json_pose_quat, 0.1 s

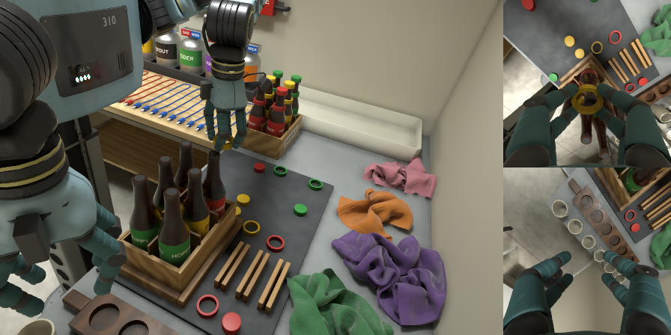R 430 -351 311, 0 0 -100, 64 77 0, 43, tips 19 -29 131, 19 30 131, -19 30 131, -19 -29 131. L 399 33 276, 0 0 -100, 76 -65 0, 24, tips 19 21 130, 19 -20 131, -19 -19 131, -19 20 131. Base. Camera 651 -456 608, -28 76 -59, 90 42 11
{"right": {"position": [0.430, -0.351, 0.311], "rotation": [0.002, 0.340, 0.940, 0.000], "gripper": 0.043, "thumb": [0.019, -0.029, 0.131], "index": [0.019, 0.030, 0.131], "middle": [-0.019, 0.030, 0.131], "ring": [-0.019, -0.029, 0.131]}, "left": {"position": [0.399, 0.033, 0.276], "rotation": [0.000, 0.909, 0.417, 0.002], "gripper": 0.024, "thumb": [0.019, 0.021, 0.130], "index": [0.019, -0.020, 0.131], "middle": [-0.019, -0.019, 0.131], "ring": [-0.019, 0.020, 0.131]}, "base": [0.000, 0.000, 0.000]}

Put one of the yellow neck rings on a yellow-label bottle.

{"right": {"position": [0.429, -0.351, 0.310], "middle": [-0.019, 0.029, 0.131], "ring": [-0.019, -0.030, 0.131]}, "left": {"position": [0.349, -0.026, 0.286], "rotation": [-0.001, 0.917, 0.400, -0.002], "gripper": 0.009, "thumb": [0.019, 0.012, 0.128], "index": [0.019, -0.004, 0.125], "middle": [-0.019, -0.004, 0.125], "ring": [-0.019, 0.005, 0.125]}}
